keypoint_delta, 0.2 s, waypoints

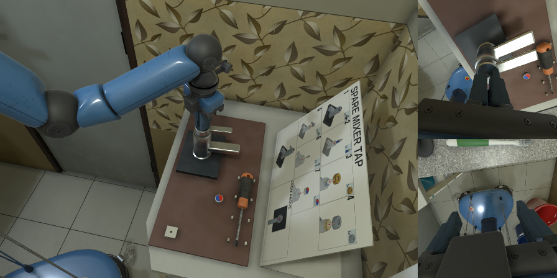R -130 644 9, 0 100 0, -16 0 -99, 94. L 1 628 526, 0 100 0, 66 0 -75, 9. Base. Camera 786, 2 80 60, 100 -3 0

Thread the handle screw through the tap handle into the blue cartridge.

R500500500 L500501500498501504503501497 B500500500
